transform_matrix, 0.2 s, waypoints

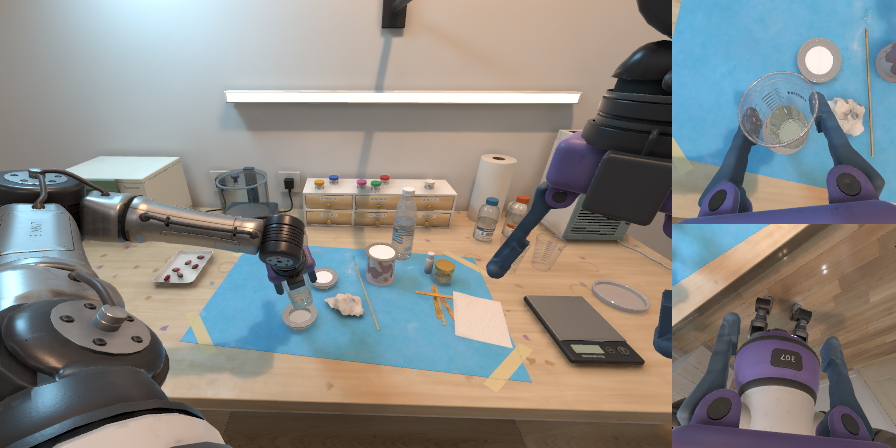R 371 67 353, 0 0 -100, 0 -100 0, 100. L 392 506 88, 36 41 -84, 89 -41 18, 61. Camera 102 66 520, 60 64 -48, 73 -69 0
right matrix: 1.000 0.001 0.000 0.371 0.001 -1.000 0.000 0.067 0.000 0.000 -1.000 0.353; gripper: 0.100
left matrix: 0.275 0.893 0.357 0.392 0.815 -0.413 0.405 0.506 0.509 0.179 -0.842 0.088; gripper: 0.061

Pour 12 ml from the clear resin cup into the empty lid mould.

right matrix: 1.000 0.000 0.000 0.371 0.000 -1.000 0.000 0.067 0.000 0.000 -1.000 0.353
left matrix: 0.271 0.906 0.324 0.377 0.919 -0.344 0.193 0.439 0.286 0.245 -0.926 0.081; gripper: 0.058
